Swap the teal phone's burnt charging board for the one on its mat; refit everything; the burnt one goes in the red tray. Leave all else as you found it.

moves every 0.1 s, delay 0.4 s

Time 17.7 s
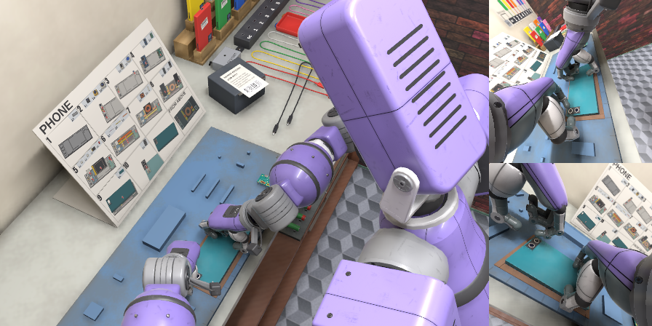C551 R487756397499600500412499547024t516519606i516574607m506544574r490540566e555713446 L470750373499600497491497400010t517471606i518435607m506457574r490460566e471685278

R501505500 L500504505500514500500
L500503503500510500500
L500502502500506500500
hold
Rt500500501
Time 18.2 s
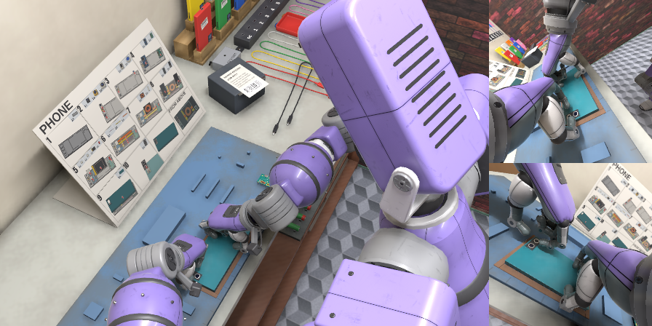C551 R487756397498600500412499547024t517519606i517574607m506544574r490540566e555713446 L471752376498600497459496409010t517471606i518435607m506457574r490460566e468685286

Ri499502502
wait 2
R499504499 L498501500
R498504498 L497501500
R498505498 L498503500499501500500
R499507499 L499506500
Ri499503502 L500506500
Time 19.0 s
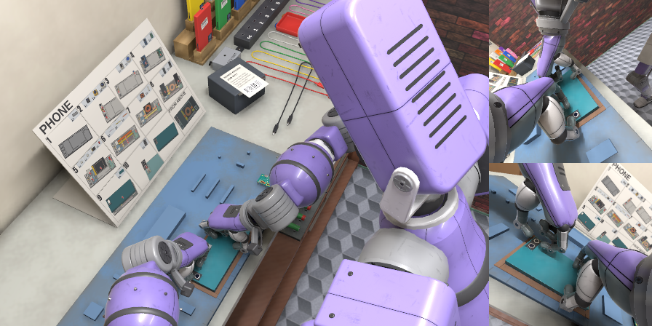C551 R487756397498600500412499547024t516520606i516574607m506544574r490540566e555713446 L471753377498600497449497414010t517471606i518435607m506457574r490460566e468687289

L499505500
hold
Rt502500501 L499502501
Ri499504502
Rt503500501 L500501502
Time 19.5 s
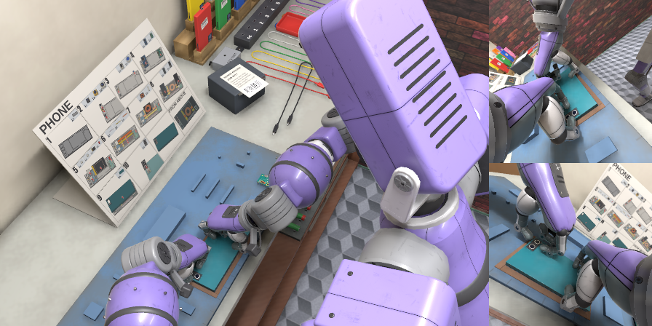C551 R487756396498600500412498547024t515520606i516574607m506544574r490540566e555714446 L471755377498600496449496414010t517471606i518435607m506457574r490460566e468687290

L501501503
Li500499501
Rt503499501 L500501501502500499500
Rt504499501 L500502501503500498500
Ri499504502 L500503501503500498500t501499500
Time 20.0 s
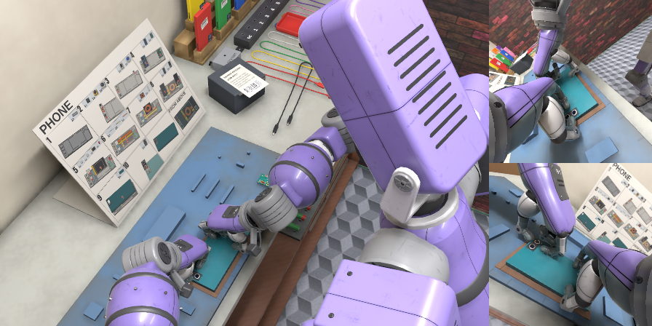C551 R487756396498600500412498547024t516520606i516574607m506544574r490540566e555714446 L471756378498600496449496414010t517471606i518436607m506457574r490460566e468688290

Rt504499501 L500503501502500498500
Rt504499501 L500503501501500499500
Li499499501
Rt504499501i499505502
Lt500499500
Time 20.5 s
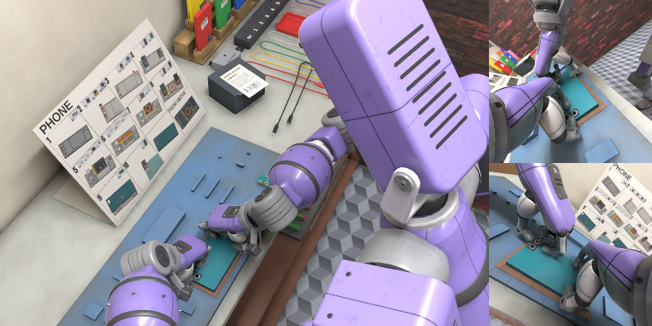C551 R487756397498600500411499546024t516520606i516574607m506544574r490540566e555713446 L471756378500600500449500414011t517472606i518435608m506457574r490460566e468689289

Li500502500
Li501505500
Rt503498501 Lt499500500
Li501505500
Lt500496499i500502499
Rt503498502i499505503 Lt501487496i501509495m500500497r500500497
Lt502481492i503514491
Lt502480491i503514491m500500497r500500497
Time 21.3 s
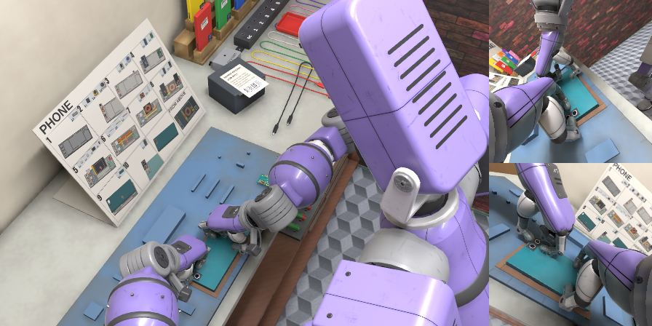C551 R487756397498600500411499546024t518520606i516574607m506544574r490540566e555713446 L471756378500600501449501414009t517472606i518439608m506457574r490460566e469689289

L501503502t502480490i503515491m500500497r500500497
Lm500500497
Li503515491m500500497r500500497
Lt501483490i502514491m500500497r500500497
Ri499505503 Lt501484491i502513492m500500497
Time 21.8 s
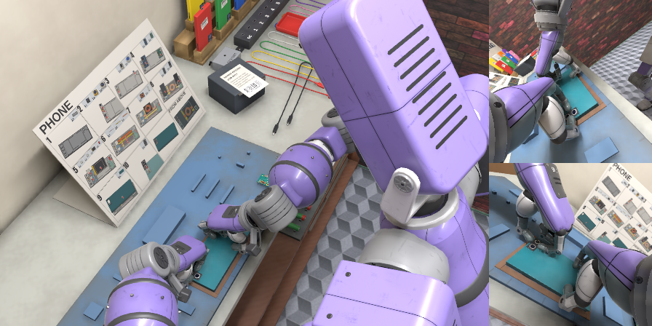C551 R487756397498600500411499546024t518520606i516574607m506544574r490540566e555713446 L471756378500600501449501414005t517469606i519442606m506457571r490460563e469689289

Lt501487493i502511494m500500497r500499497
Rt502498502 Lt500489494i500509495m500500497
Lt500491495i500507496
L502502501t500492496i500506497m500499498r500499499
L501500500t500493497i500505497
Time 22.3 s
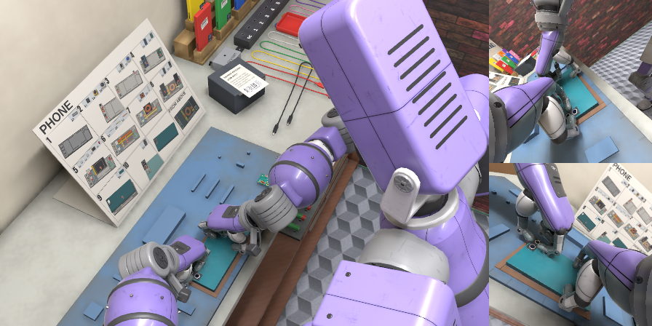C551 R487756397498600500411499546024t518520606i516574607m506544574r490540566e555713446 L470756378500600501449501414004t518468607i520442607m506456566r490459559e469689289

Lt500494497r500499499
Ri499506503 L501499501t500495497i500504497r500499499
L500498501m500499500
R500507500 L500497501i501504498
L500495501t501496497
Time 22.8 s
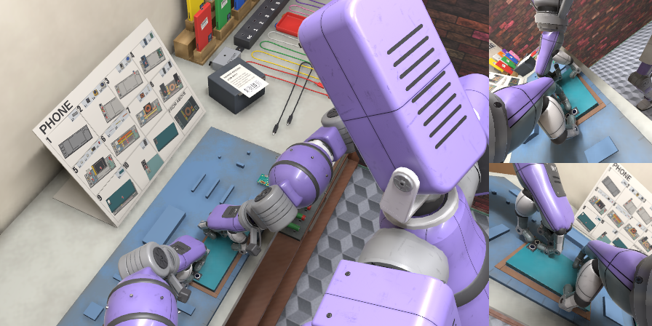C551 R486756397498600500411499546024t518520606i516574608m506544574r490540566e555714446 L471756378500600501449501414004t518468607i519441608m506456563r490458556e469689288

L500494500
L499493500
Rt501497501 L498493500
L499496500
hold
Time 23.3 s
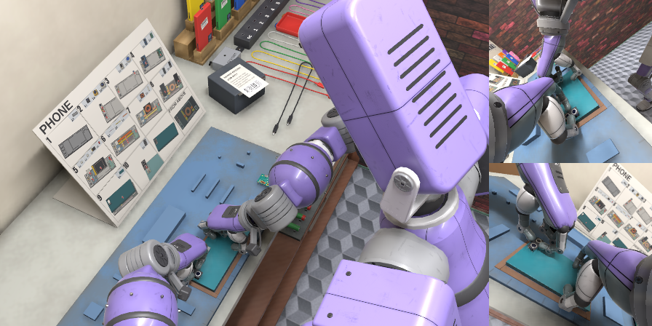C551 R486756397498600500411498546024t518520606i516574608m506544574r490540566e555713446 L471754378501600501449501414005t518468607i519441607m506455563r490457555e468688288

Lt499497498
hold
Rt502498501i499506502
hold
L497500499
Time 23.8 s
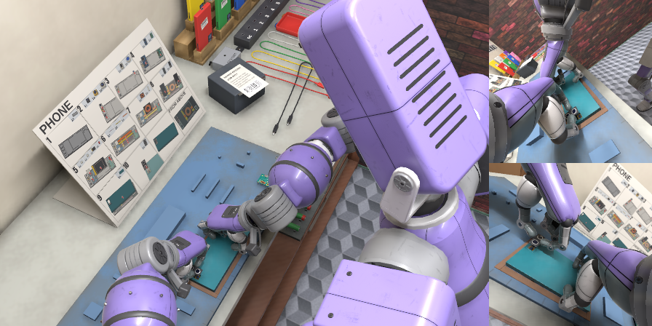C551 R486756397498600500411498546025t518519606i516574608m506544574r490540566e555713446 L471751378500600501449501414005t518467607i519441607m506455563r490457555e468687288

R500504500 L488498493499502499500
R500500500t502498501 L478499487498504498500e499495499
R500494500 L470506482498505497500e500499501
R500489500t499500500i500502501 L467513479497505497500e500503505
R500486500t498507498i502491497m500500499r500501499 L477514484498504498500
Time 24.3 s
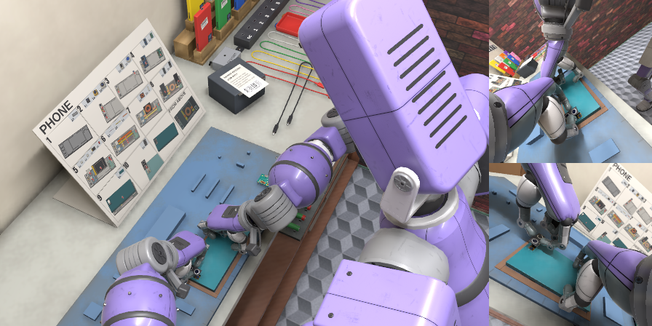C551 R486756396498600500411499546025t518519606i516574608m506544574r490540566e555713446 L471751378500600501449501414005t518467607i519441608m506455563r490457555e468687288

R500486500t498514496i503483493m500500497r500500497 L489511492499502499500
R500492500t500520494i504479491 L496509497
R500498500t499496501i499503501m500500501r500500501 L499507500
Re498497501 L500505501
L500504500
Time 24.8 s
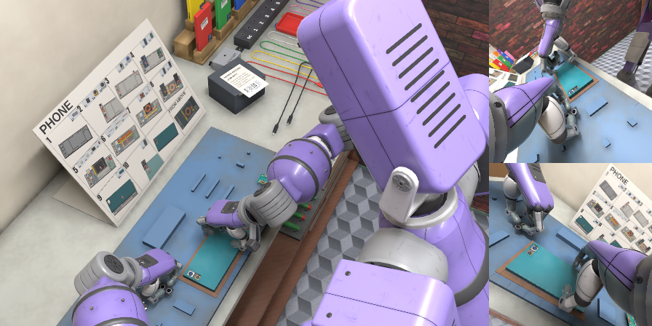C551 R486752396499600500411499547027t518519607i516577609m506544574r490540566e553712446 L457755368505600497442501419005t518467607i519441608m506455563r490457555e468688289

L500503499
L500502500
L500501500
hold
hold
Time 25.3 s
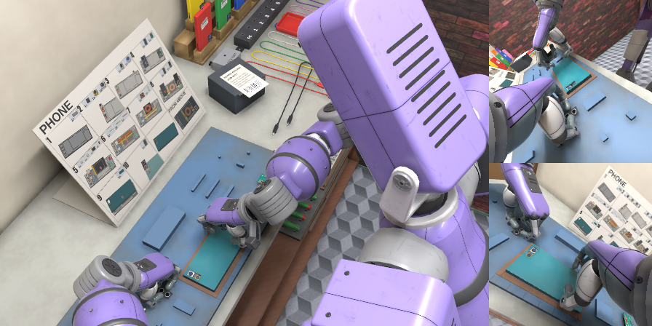C551 R486749396499600500411499546022t517521606i517573607m506544574r490540565e552711447 L456758368505600497441500419005t518467607i519441608m506455563r490457555e468689290

Rt499495502i499506502 L500500500t500499499i500502499
Rt498490509i498511510 Lt500499500i500501500
Rt499487514i499516517 L500499500t500501500i500499500
Rt501483515i500514514 Lt500502500i500498500
Rt501483510i501512508 L500499500t500503501i500497500
Ri500509502 L500497500t500507501i499492500m500501504r500502504
Rt499494500 L500494500t500508501i499491500m500502507r500501505
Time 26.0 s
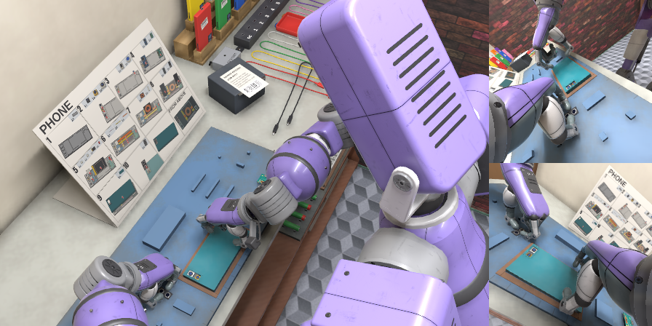C551 R486750396499600500411499546035t515513612i515582614m506544574r490540566e552711447 L456758368505600496442500419005t518467607i518441608m506455563r490457555e468689290

L500491500m500502507r500501506
L500484500t499502499m500501507r500501506
L500479500r500501505
L500486500r500501504
L500496500m500499502
